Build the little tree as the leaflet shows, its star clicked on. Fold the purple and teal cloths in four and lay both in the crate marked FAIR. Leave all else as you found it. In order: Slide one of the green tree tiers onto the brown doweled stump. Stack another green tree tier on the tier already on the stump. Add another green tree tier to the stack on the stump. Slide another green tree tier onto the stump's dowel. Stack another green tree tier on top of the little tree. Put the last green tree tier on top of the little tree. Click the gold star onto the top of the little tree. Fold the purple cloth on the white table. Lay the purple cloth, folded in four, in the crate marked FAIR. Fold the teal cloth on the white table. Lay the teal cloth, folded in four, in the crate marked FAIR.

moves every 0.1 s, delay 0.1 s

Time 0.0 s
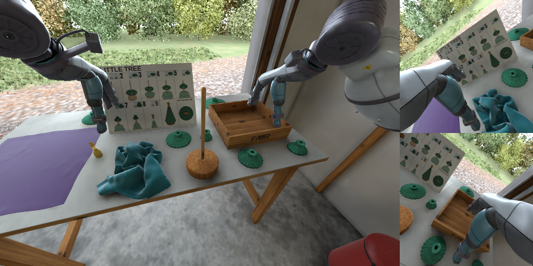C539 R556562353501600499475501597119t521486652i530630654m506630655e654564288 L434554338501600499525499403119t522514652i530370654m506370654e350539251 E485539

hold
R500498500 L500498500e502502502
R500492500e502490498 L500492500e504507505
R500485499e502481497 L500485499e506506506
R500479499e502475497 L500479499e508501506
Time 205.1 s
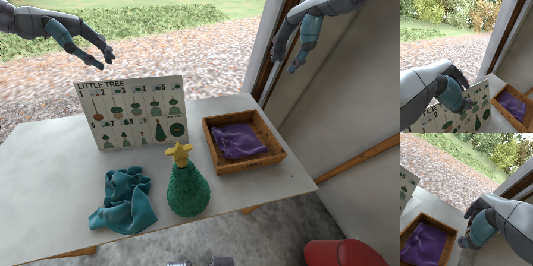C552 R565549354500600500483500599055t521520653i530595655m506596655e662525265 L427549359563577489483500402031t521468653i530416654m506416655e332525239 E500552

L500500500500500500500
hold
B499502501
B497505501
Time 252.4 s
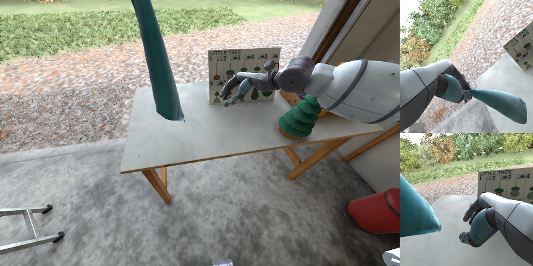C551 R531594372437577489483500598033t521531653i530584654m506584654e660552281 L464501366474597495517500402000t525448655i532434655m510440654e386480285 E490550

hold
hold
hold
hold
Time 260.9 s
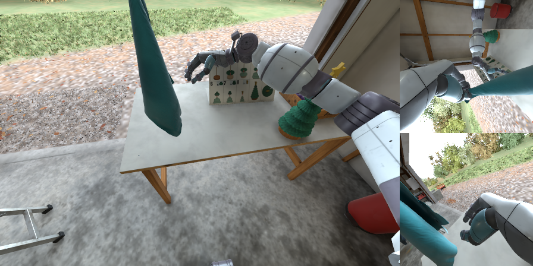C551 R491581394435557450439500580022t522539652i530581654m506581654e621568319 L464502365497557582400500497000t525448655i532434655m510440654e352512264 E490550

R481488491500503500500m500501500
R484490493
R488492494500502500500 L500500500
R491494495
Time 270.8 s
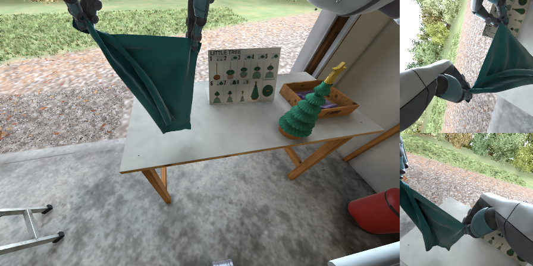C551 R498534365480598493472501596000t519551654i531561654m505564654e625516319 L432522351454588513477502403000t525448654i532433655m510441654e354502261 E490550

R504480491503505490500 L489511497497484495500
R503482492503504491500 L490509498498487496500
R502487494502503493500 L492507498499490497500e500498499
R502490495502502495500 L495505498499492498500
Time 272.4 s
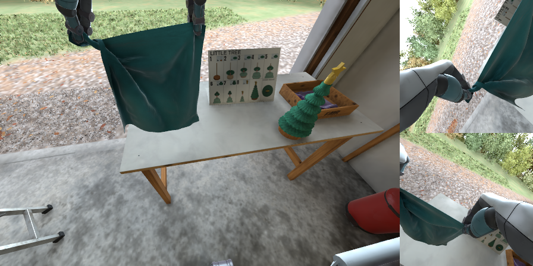C551 R500527362491600498477500597000t519551654i531561654m505564654e620507320 L428527349457590502496500400000t525447654i532433655m510441654e354502262 E490550

hold
hold
hold
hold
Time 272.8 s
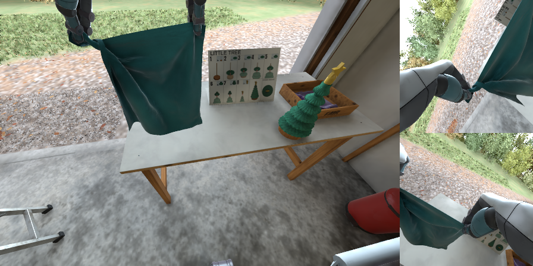C551 R500527362491600498477500597000t519551654i531561654m505564654e620507320 L428527349457590502496500400000t525447654i532433655m510441654e354502262 E490550

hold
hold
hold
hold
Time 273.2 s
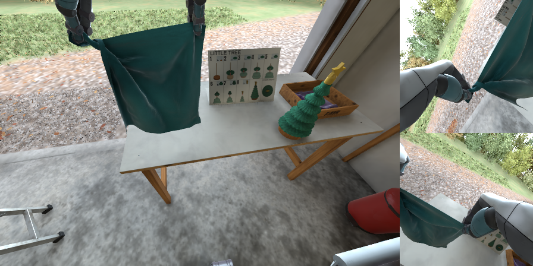C551 R500527362491600498477500597000t519551654i531561654m505564654e620507320 L428527349457590502496500400000t525447654i532433655m510441654e354502262 E490550

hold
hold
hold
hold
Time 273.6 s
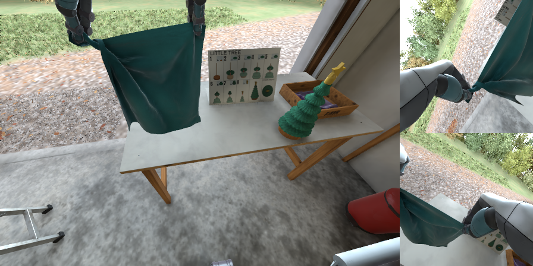C551 R500527362491600498477500597000t519551654i531561654m505564654e620507320 L428527349457590502496500400000t525447654i532433655m510441654e354502262 E490550

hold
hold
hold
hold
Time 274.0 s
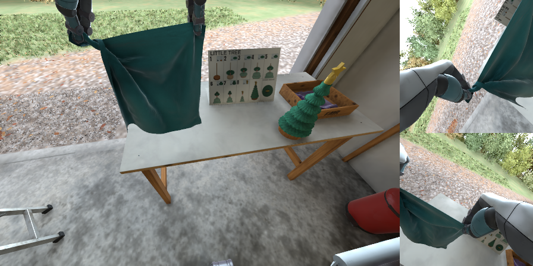C551 R500527362491600498477500597000t519551654i531561654m505564654e620507320 L428527349457590502496500400000t525447654i532433655m510441654e354502262 E490550

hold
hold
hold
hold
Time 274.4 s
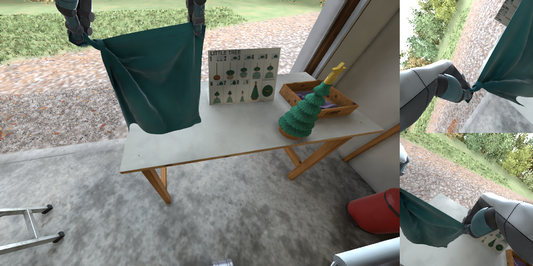C551 R500527362491600498477500597000t519551654i531561654m505564654e620507320 L428527349457590502496500400000t525447654i532433655m510441654e354502262 E490550

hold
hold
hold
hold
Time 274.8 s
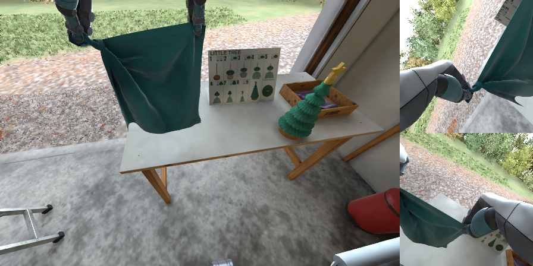C551 R500527362491600498477500597000t519551654i531561655m505564654e620507320 L428527349457590502496500400000t525447654i532433655m510441654e354502262 E490550

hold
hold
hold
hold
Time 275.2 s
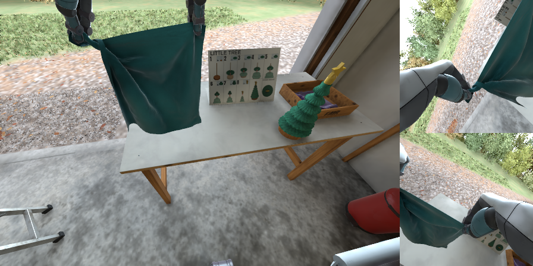C551 R500527362491600498477500597000t519551654i531561655m505564654e620507320 L428527349457590502496500400000t525447654i532433655m510441654e354502262 E490550

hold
R499497501500500498500 L500503501500499497500
R497495501501500496500 L500507502500498493500
R494491502501500494500 L500511503500498489500
R492489502502499493500 L499515504500497487500
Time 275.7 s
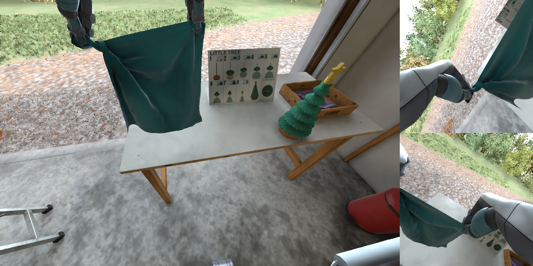C551 R499525363496600499477500597000t519551654i531561654m505564654e617505321 L428529350465594501498500400000t525448654i532433655m510441654e352505261 E490550

R490486503502499491500 L499517505501497484500
R490485503503499490500 L500520506501496482500
R490484503503499489500 L501522506501496480500
R489484503503499489500e474475503 L501523506501496480500e486523483
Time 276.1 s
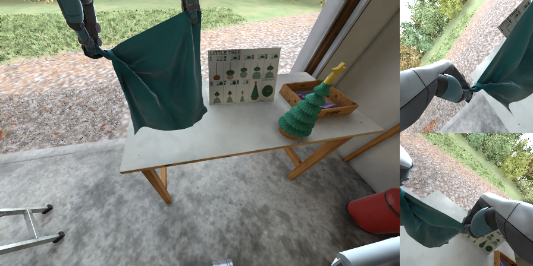C551 R496518364511599503476500597000t519551654i531561654m505564654e608498324 L430538352491600500504501400000t525448654i532433655m510441654e348513257 E490550

R488484504503499488500 L501523507501497480500e487522482
R486484504503499488500 L502522507501497479500e488522482
R483485504503498488500 L503523508501497479500
R479485504504498488500 L504522509502496479500
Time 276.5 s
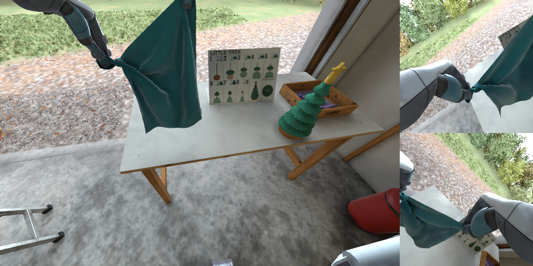C551 R490511366527596507473500596000t519551654i531561654m505564654e596488325 L432547356519598502509500400000t525448654i532434655m510441654e343522250 E490550

R475487504504497488500 L506522510503496480500
R473488504504497488500 L507522511503497480500
R472488503504497487500 L509522511503497480500
R471489504505497487500 L509521511503497480500
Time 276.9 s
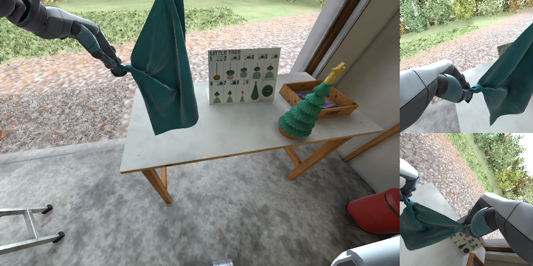C551 R480506368542590513470500595000t519551654i531561654m505564654e580480326 L436555360544589506514500401000t525448654i532434655m510441654e340531245 E490550

R473490503504497489500e462481496 L509519510503497482500
R477492503503497491500 L508517509503497484500
R484493502503498493500 L506513506502498487500
R489495502503498494500 L505510504502499491500t501463482
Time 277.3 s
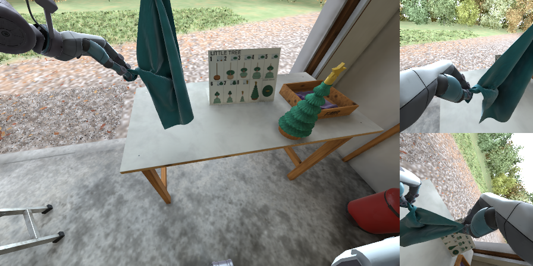C551 R472502369553583519467500594000t519551654i531561654m505564654e566474325 L440561363561578510517500401000t525448654i532434655m510441654e339538242 E490550

R494497501 L503505503501499495500t499476489i498513494m496502497e499502497
Lt497503497i499496498m497488500
Lt497516499i500489499m498480501
Lt497523500i498482500m499474503
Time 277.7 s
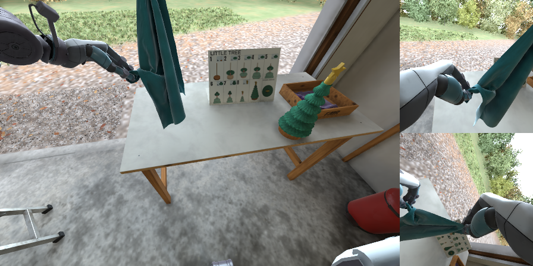C551 R471502370554582520466500594000t519551654i531561654m505564654e563473324 L440562364563577511518500402010t522456653i531426654m507426654e339539242 E490550

Lt498520501i499484501m499483501
Lt499509500i499492500m499492500
Lt500502500m500499500
hold
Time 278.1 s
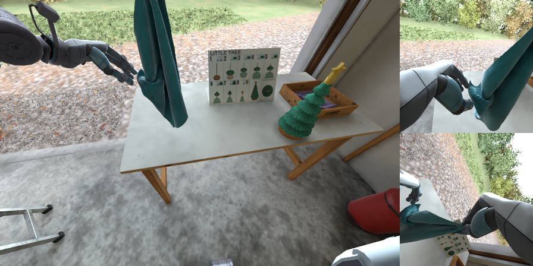C551 R471502370554582520466500594000t519551654i531561654m505564654e564473324 L440562364563577511518500402035t521470653i530414654m506414654e339539242 E490550

Lt500499500
hold
hold
hold
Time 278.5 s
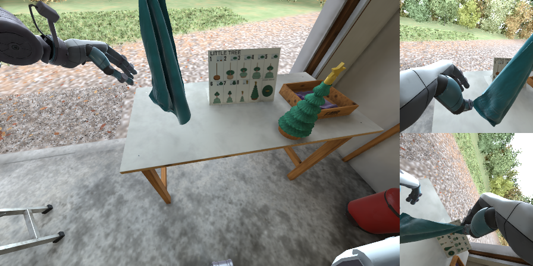C551 R471502370554582520466500594000t519551654i531561654m505564654e564473324 L440562364563577511518500402034t521469653i530414654m506415654e339539242 E490550

hold
hold
hold
hold
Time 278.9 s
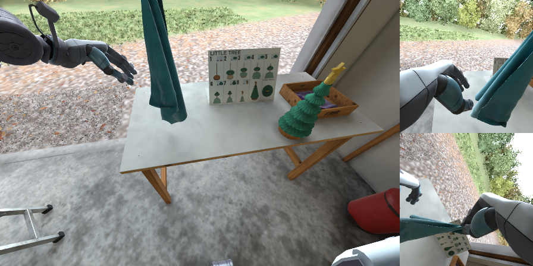C551 R471502370554582520466500594000t519551654i531561654m505564654e564473324 L440562364563577511518500402034t521469653i530414654m506415654e339539242 E490550

L498501500500500499500
L495503499
L490505498501500498500
L484507497501500496500
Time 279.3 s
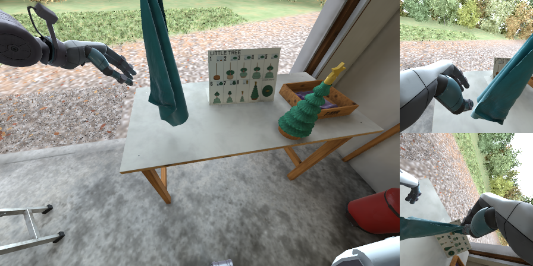C551 R471502370554582520466500594000t519551654i531561654m505564654e564473324 L438563364565575512517500402034t521469653i530414654m506415654e338540240 E490550

L477512496501500494500
L472516495501500493500
L470519494501500492500
L470522494501500492500
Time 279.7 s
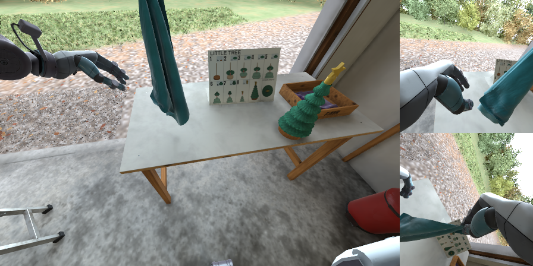C551 R471502370554582520466500594000t519551654i531561654m505564654e564474324 L427569362572568513518500402034t521469653i530414654m506415654e336543230 E490550

L472526495501500492500
L474528496502500492500
L478527497501500493500
L482525497501500494500
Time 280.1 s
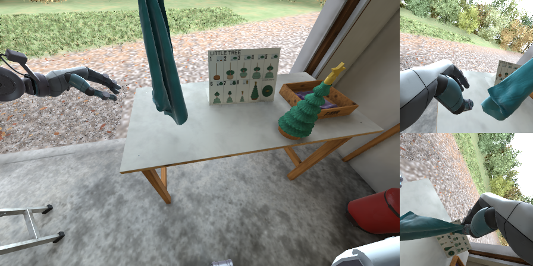C551 R471502370554582520466500594000t519551654i531561654m505564654e564474324 L418578360578561514518500402034t521469653i530414654m506415654e334547221 E490550

L487519498501500496500
L491515498501500497500e499501494
L496508499
hold
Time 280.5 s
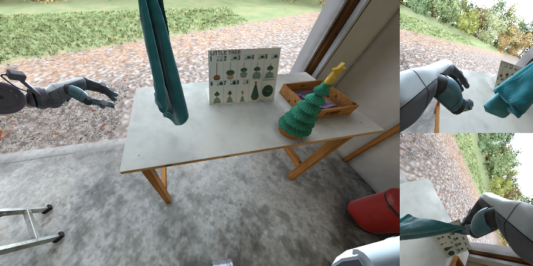C551 R471502370554582520466500594000t519551654i531561654m505564654e564473324 L414584359581557515517500402034t521469653i530414654m506415654e334547218 E490550

hold
hold
hold
hold
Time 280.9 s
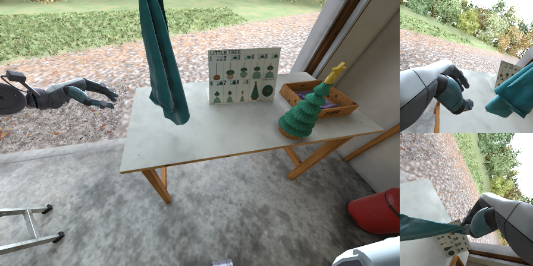C551 R471502370554582520466500594000t519551654i531561654m505564654e564473324 L414584360581557515517500402034t521469653i530414654m506415654e334547218 E490550

hold
hold
hold
hold
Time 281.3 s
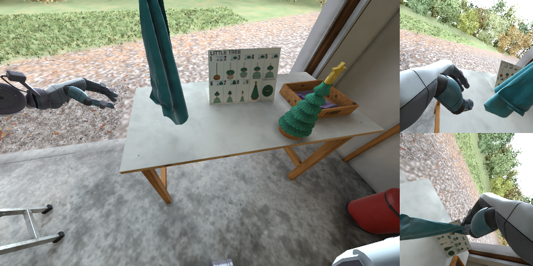C551 R471502370554582520466500594000t519551654i531561654m505564654e564473324 L414584360581557515517500402034t521469653i530414654m506415654e334547218 E490550

hold
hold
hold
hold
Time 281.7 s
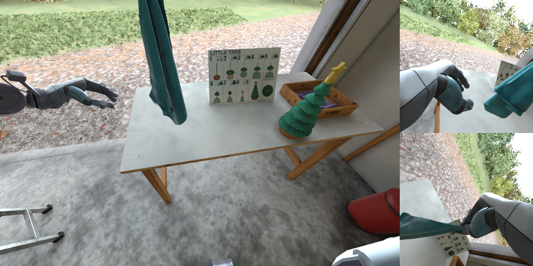C551 R471502370554582520466500594000t519551654i531561654m505564654e564473324 L414584360581557515517500402034t521469653i530414654m506415654e334547218 E490550

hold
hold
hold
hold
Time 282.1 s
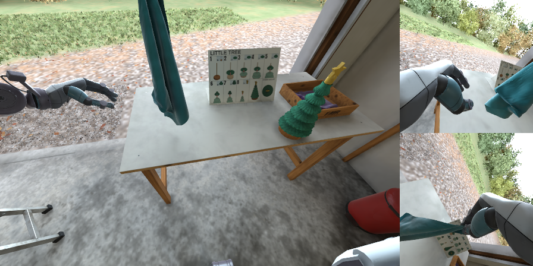C551 R471502370554582520466500594000t519551654i531561654m505564654e564473324 L414584360581557515517500402034t521469653i530414654m506415654e334547218 E490550

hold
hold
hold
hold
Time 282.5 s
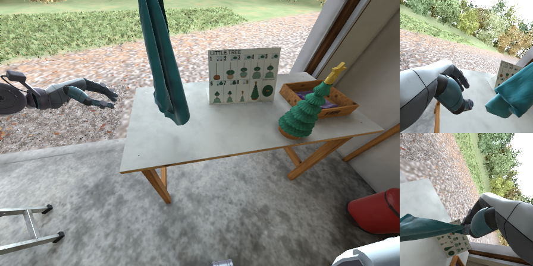C551 R471502370554582520466500594000t519551654i531561654m505564654e564473324 L414584360581557515517500402034t521469653i530414654m506415654e334547218 E490550

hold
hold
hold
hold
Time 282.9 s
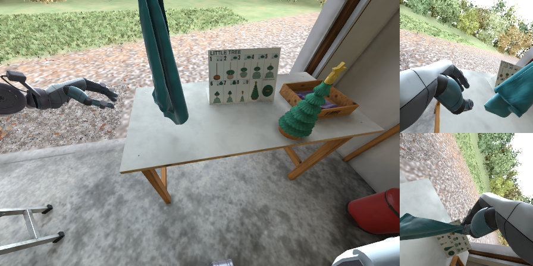C551 R471502370554582520466500594000t519551654i531561654m505564654e564473324 L414584360581557515517500402034t521469653i530414654m506415654e334547218 E490550

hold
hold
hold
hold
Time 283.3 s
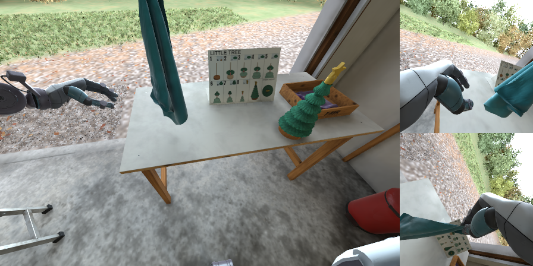C551 R471502370554582520466500594000t519551654i531561654m505564654e564473324 L414584360581557515517500402034t521469653i530414654m506415654e334547218 E490550

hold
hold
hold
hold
R500500500500498500500 L502499500500501500500t500498500i500501500m500502500
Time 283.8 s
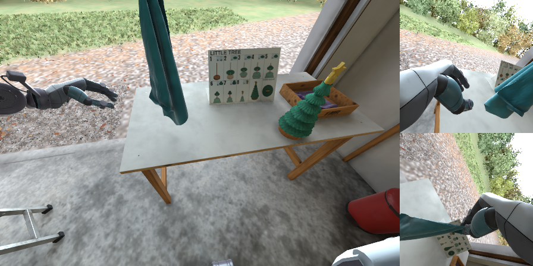C551 R471502370554582520466500594000t519551654i531561654m505564654e564473324 L414584360581557514517500402034t521469653i530414654m506415654e334547218 E490550

R500500500500496500500 L506499500500502500500i500501500m500501500
R502500501500494500500 L510498500500503500500t501492498i500504499m500503499
R502500501500492500500 L513498501499503500500t500499500i500501500m500501500
R503500502500490500500 L515497502499504500500t500497500i500501500m500501500
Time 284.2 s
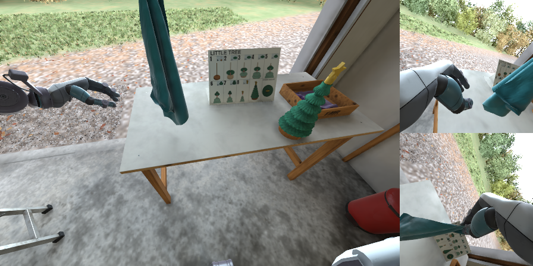C551 R472502370552582524459500591000t519551654i531561654m505564654e567474325 L418584359581558512514500401026t522464652i530417654m506417654e334548220 E490550

R503500502500489500500 L516496502500504500500t500493499i500504500m500502500
R503500502500488500500e518504500 L517496501500505500500t500502500i500500501m500499500
R503499501500488500500 L518496501500505500500t500505501
R503499501500488500500 L518496501500505500500
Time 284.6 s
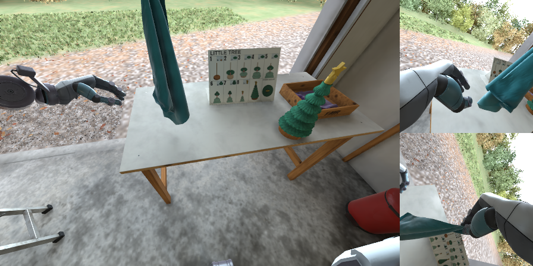C551 R473502371547582533443500582000t519551654i530560654m505564654e573476325 L426582360582558505507500400028t522466653i530417655m506417654e335549225 E490550

R503500502500488500500 L518496501500505500500
R503500502500488500500 L519496502500505499500
R503500502500488501500 L518496502500505499500
R503500502499489501500 L518496502500505500500
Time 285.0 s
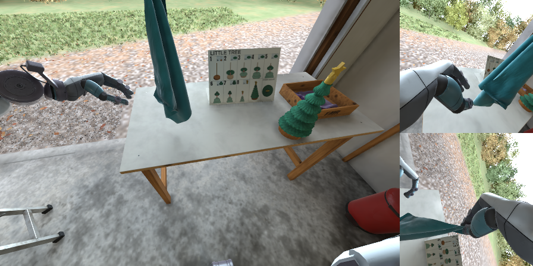C551 R473502372541582541430500571000t519551654i530560654m505564654e580480326 L433580360582557500500500400030t522467653i530417655m506416654e336551230 E490550

R503499502500489500500 L518496501500505500500
R503499501500489500500e515506499 L519496501500505500500e504500514
R503500501500489500500 L518497501500505500500e504500514
R503500502500490500500 L518496501500504500500e504500513
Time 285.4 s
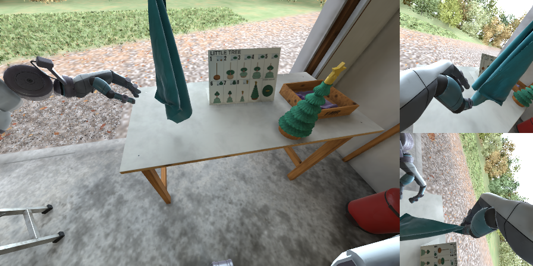C551 R474502373535582546421500561000t518551654i530560654m505564654e586483326 L440579360582557495494500400030t522467653i530417655m506416654e338551236 E490550

R503500502500490500500 L518498500500504500500e504502512
R503500502500490501500 L517499500
R503500502500490501500 L514499500
R503500502500490500500 L511499499500501500500
